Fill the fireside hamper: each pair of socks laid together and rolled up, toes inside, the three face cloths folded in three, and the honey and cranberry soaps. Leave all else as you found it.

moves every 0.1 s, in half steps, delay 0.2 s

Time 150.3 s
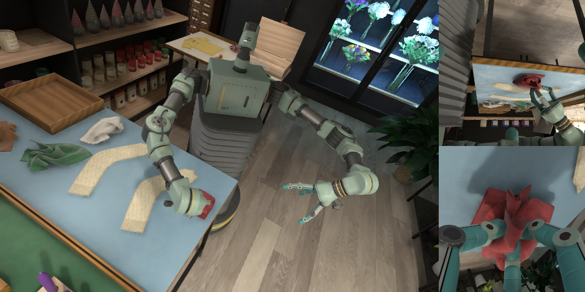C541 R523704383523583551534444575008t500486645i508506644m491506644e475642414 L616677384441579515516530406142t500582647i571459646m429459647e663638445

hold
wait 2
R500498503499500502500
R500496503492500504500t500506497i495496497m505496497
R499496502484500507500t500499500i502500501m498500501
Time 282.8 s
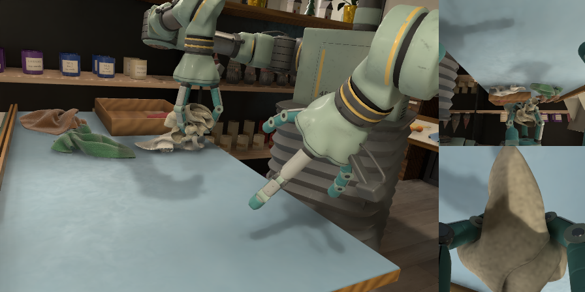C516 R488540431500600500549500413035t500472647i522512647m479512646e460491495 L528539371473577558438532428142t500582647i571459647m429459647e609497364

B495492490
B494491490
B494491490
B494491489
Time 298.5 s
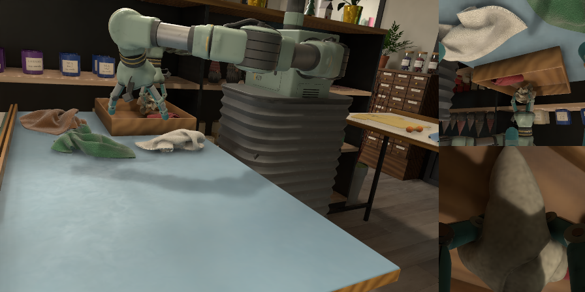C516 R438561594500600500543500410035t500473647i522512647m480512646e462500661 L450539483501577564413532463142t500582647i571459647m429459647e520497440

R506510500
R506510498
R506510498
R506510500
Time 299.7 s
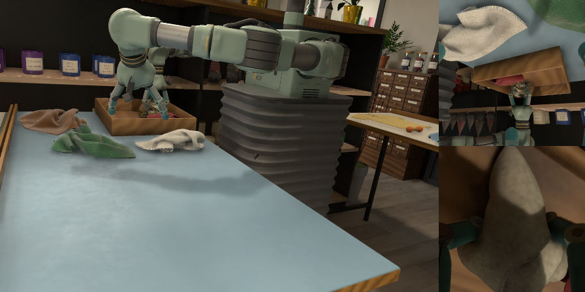C516 R440568595500600500543500410035t500473647i522512647m480512646e463503662 L450539483501577564413532463142t500582647i571459647m429459647e520497440

R510508503
R510508503
R508504503
hold
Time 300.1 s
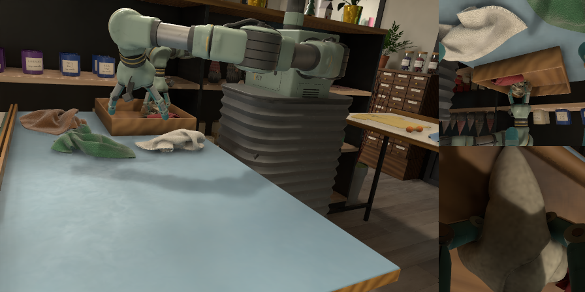C516 R442570596500600500543500410035t500473647i522512647m480512646e464504663 L450539483501577564413532463142t500582647i571459647m429459647e520497440

R504498500
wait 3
Rt500496500i503502500m496502501
Rt500483501i515509501m484509502
Rt500472500i526515500m473516501
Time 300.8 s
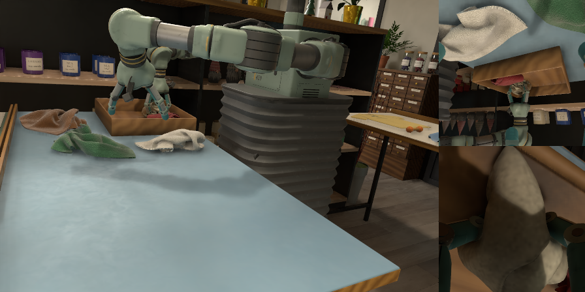C516 R443571596500600500543500410035t500473647i522512647m480512646e464504663 L450539483501577564413532463142t500582647i571459647m429459647e520497440

Rt500474499i526515499m474515499
Rt500484499
hold
hold
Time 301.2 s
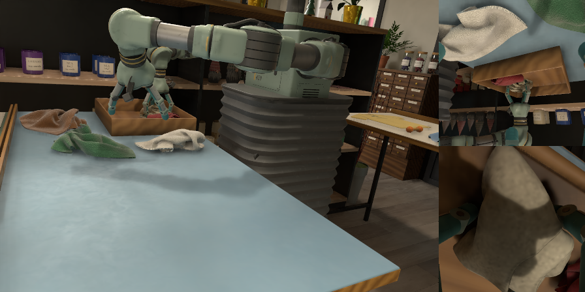C516 R443571596500600500543500410085t500448647i543525648m457525648e464504663 L450539483501577564413532463142t500582647i571459647m429459647e520497440

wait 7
R500496500
hold
hold
hold
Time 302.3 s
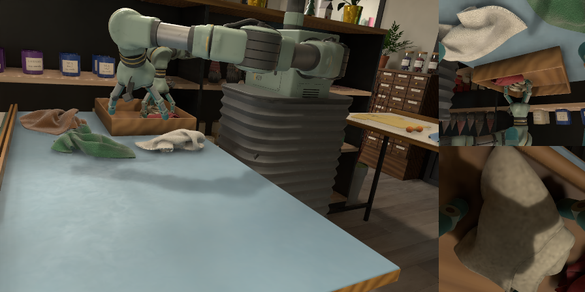C516 R442571596500600500543500410102t500441647i551529646m449529646e464504663 L450539483501577564413532463142t500582647i571459647m429459647e520497440

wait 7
R500496498
hold
hold
hold
hold
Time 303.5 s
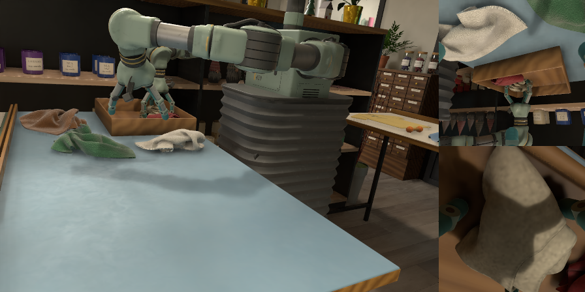C516 R442571596500600500543500410102t500441647i551529646m449529646e464504663 L450539483501577564413532463142t500582647i571459647m429459647e520497440

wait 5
R502490500t500496500i503502500m497502500
R504484500t500495500i504503500m495503500
R504480500
R506480500500500498500
R504480500
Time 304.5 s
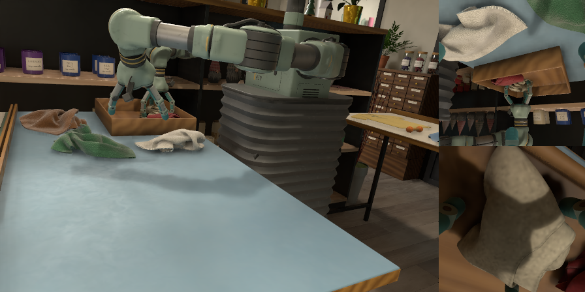C516 R442569597500600500543500410109t500437647i554531646m446531646e464504663 L450539483501577564413532463142t500582647i571459647m429459647e520497440

R504478500
R504468500
R504458498
R502450498
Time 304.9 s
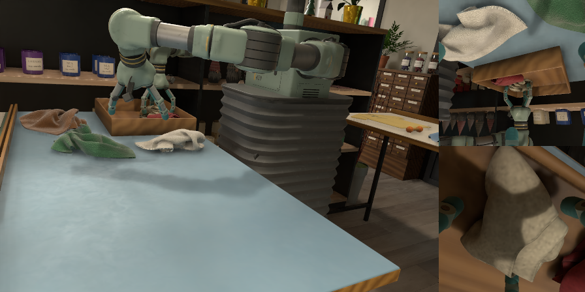C516 R442566597501600500543500410111t500436647i555532646m444532646e464502664 L450539483501577564413532463142t500582647i571459647m429459647e520497440

R502450498
R506448496500496500500e497476492
R510450495500492500500
R513448491500490500500
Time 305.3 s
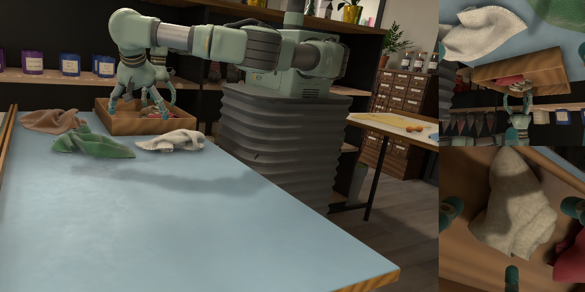C516 R442558597501600500543500410111t500436647i555532646m444532646e464500664 L450539483501577564413532463142t500582647i571459647m429459647e520497440

R513450491500490500500
R513448491500490500500
R513450491500490500500
R513450491500490500500
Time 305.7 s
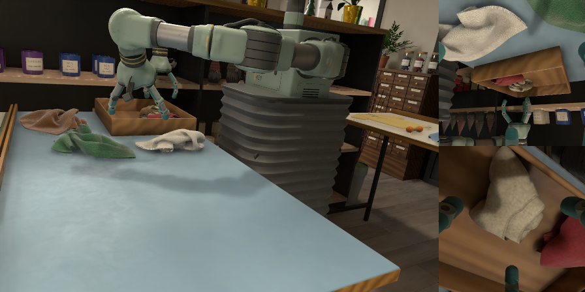C516 R444549595501600500548499412111t500436647i555532646m444532646e464496663 L450539483501577564413532463142t500582647i571459647m429459647e520497440

R513452493500492500500
R510466495
hold
hold
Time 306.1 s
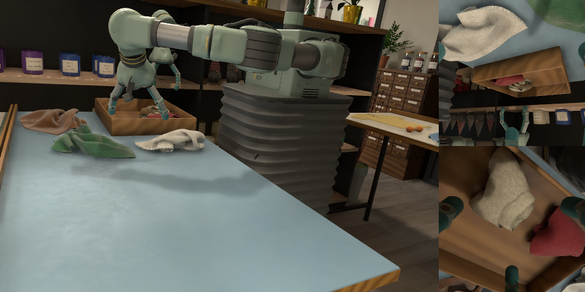C516 R446541594501600500553499415111t500436647i555532646m444532646e463492662 L450539483501577564413532463142t500582647i571459647m429459647e520497440

hold
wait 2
R511498485498490502500t500512500i492495500m508496500 L504500504496510504500t500492500i493504500m507504500
R522500470494480502500t500515500i489493500m511494500 L501500508493520508500t500488500i490506500m510506500
R529502458490472501500i489493500m511494500 L501502512489528511500i490506500m509505500
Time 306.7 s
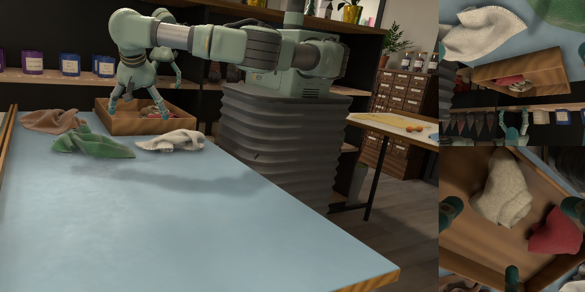C516 R446540594501600500554499416111t500437647i555532646m445532646e463492661 L450539483501577564413532463142t500582647i570459647m430459647e520497440

R529504458490472501500t500505499i489494500m511494500 L499502512489528511500t500492499i491506499m509505499
R529502458490474501500t500501500i489494500m510494500 L501502514489528511500t500494500i490506500m509505500
R529502458490474501500t500502500i490494500m510494500 L501502512489528511500t500495500i490506500m509505500
R529502458488474501500t500507500i490494500m510494500 L501502512489528511500t500494500i489506500m510506500
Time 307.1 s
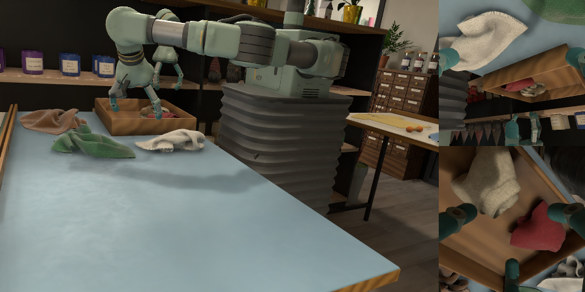C516 R451541587500600494567496426081t500451646i541524646m458525646e461492659 L450540485507581558406525476117t500568647i557467647m442467647e517495443

R529502458488472501500t500512500i490494500m510494500 L501504512489528511500t500493500i490506500m510506500
R529502460490472501500t500512500i491495500m510494500e485502479 L501504512489528509500t500492500i490506500m510506500
R529502460490472501500t500512500i496498500m504497500e486498477 L501502512489530509500t500492500i489506500m510506500
R529502458490474501500t500505500i497498500m504498500 L501502512489530511500t500492500i489506500m510506500
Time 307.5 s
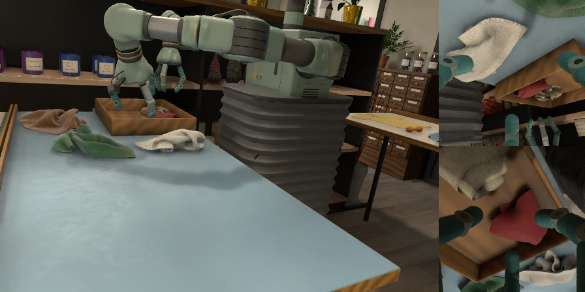C516 R455542579501599488578491438057t500460647i529517646m470518647e458493656 L449541487511585551402517492094t500560647i545474647m454474647e514492446

R529502458488474501500t500505500m502499500 L501502512489528511500t500491500i489506500m510506500
R529504458488474501500t500503499i496498499m504498499 L503502512489528511500t500491500i489506500m511506500
R527504458490474503500t500509497i489494496m511493496 L501502512489528511500t500489500i494503500m511506500
R529504458490472501500t500502499i498499499m503498499 L501502514489528511500t500488500i495503500m505503500
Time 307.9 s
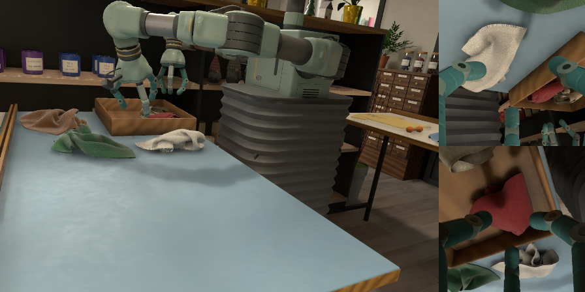C516 R460542571503598482588489453044t500468647i525515646m474515646e456493652 L449542489514589543401511509068t500549647i532481647m466480647e511490450

R529502458490472501500t500506499i493496498m507496498 L501502512489528511500t500488500i497502500m504502500
R529502458488474501500t500497502i506503502m494503502 L503502512489528511500t500491500i499501500
R529502458490474501500 L503502512489528511500t500492498i489507496m512507496
R529502458490474501500 L501504512489528511500t500496500i499500500m501501500
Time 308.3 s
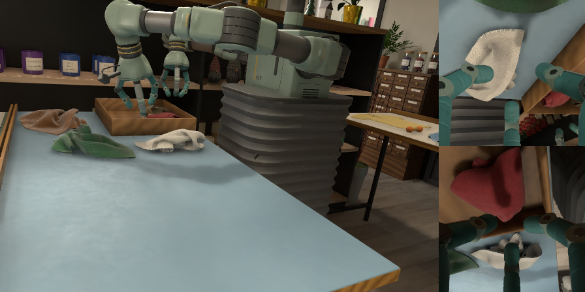C516 R465543563506597476594487470030t500475645i519511644m481511644e453495647 L449543491514593534404505527048t500535647i526485647m473485647e509488453

R529502458490472501500m497502501 L501502512489528511500t500493498i493504498m507504497
R529504458488474501500i501501501 L501502512489528509500t500499501i504497502m495497502
R527504458488472501500 L503502512489528511500m496498501
R527504458490474501500 L503504512489528511500t500502501
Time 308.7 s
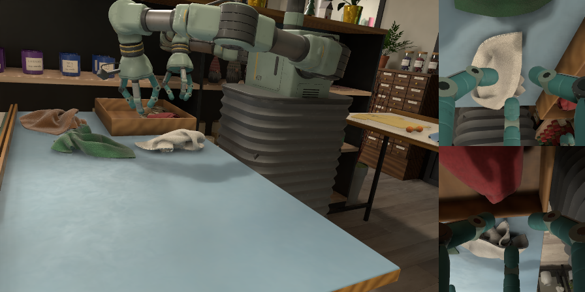C516 R470544556509595471598486487041t500471647i525514646m475514646e450497641 L448544493513596526410501543034t500528646i521488645m480488645e508486455

R527502458490472501500 L503502512489528511500
R529502456490474503500 L501502512489528511500
R529502458488474503500 L501502512489530511500
R529504458490474501500 L501504512489528511500
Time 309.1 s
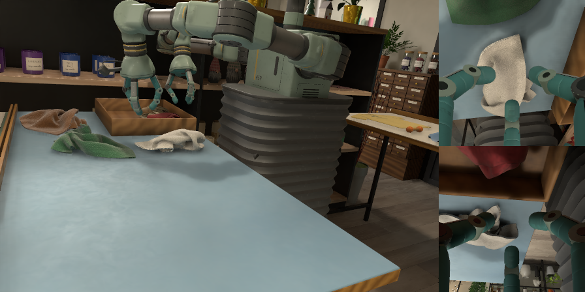C516 R474545548514593467599487505042t500471647i525515647m475514647e447499635 L448545495511598516419499558041t500529647i525486647m475486647e507484457

R529504458490472501500 L503504512489528509500
R527504458490472501500 L503502512489528509500
R527504458488474501500e493506461 L503502512489528511500
R527504458488474501500e493510463 L501502512489528511500
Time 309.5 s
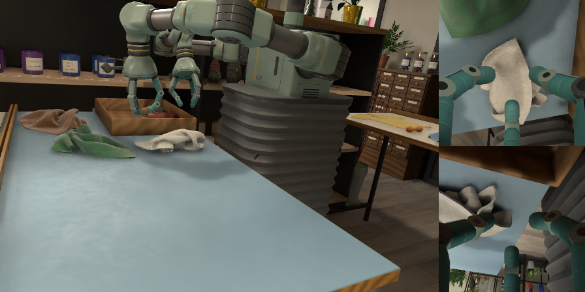C516 R479546540519591463597489523042t500471647i525515647m475514647e445502628 L448546497506599508431498572042t500529647i525485647m475486647e506482459

R527502460490476501500 L501502512489526511500
R520500473494482502500 L504502506493518508500
R511498487 L504500502
L504498498500502500500
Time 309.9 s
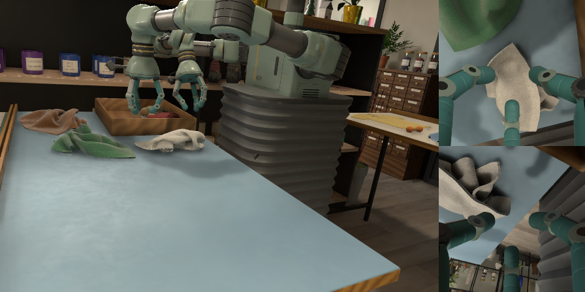C516 R484547533524589461592492538042t500471647i525515647m475514647e443503621 L447547499500600501444500583042t500529647i525485647m475486647e506480460

hold
hold
hold
L502498500
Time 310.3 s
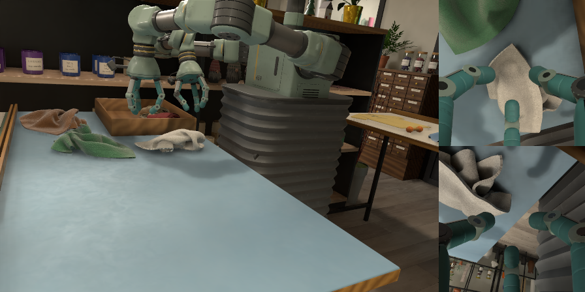C516 R485547532525589461591492540042t500471647i525515647m475514647e443504619 L447547499500600500446500584042t500529647i525485647m475486647e506480460

R504500496500506498500 L502502500500492500500t500499500i500501500m501500500
R509506491500516498500 L502508500500478500500
R513512487500524496500 L502514502500464500500
R515516485500530496500 L504516502500458500500
R517516485498530496500 L504516502500456500500
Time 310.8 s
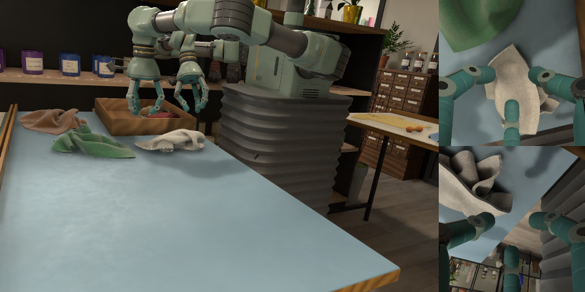C516 R485548531524588459593491535042t500471647i525515647m475514647e443504618 L447548499500600500440500580041t500528647i525486647m475486647e506481460

R517514485498530496500 L504516502500456502500
R517514485500530496500 L502518502500456502500
R515514485500530496500 L502518502500458500500
R517516485500530496500 L502516500500458500500
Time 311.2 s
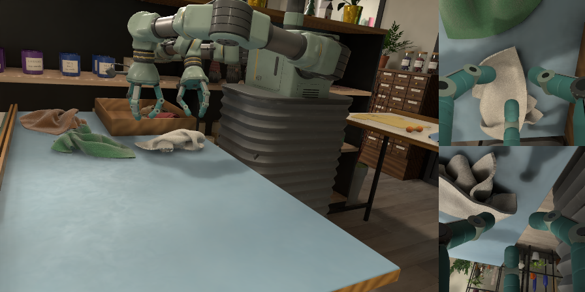C516 R487551528518587455598488517042t500471647i525515647m475514647e443508615 L447552500500600500420500560040t500528647i525486647m476486647e505484460

R515516485498530496500 L502516500500456500500
R517516485500530496500 L504516502500456500500
R515514485500530496500 L504518502500456500500
R517514485500530496500 L502516502500458500500
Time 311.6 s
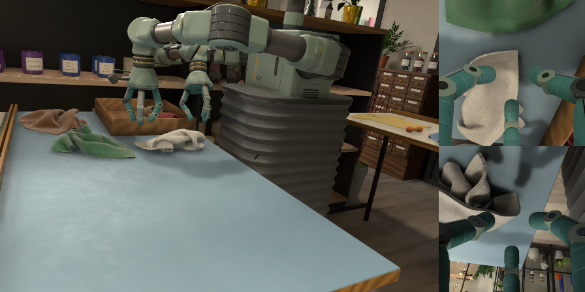C516 R490555525512587452599485498042t500471647i525515647m475514647e443512611 L447555500500600500407500536040t500528647i525486647m476486647e505487460

R515516485498530496500 L502518502500458502500
R517516485498530496500 L502518502500458500500
R515516485500530494500 L504518502500456500500
R513510489500524496500 L502512500500464500500
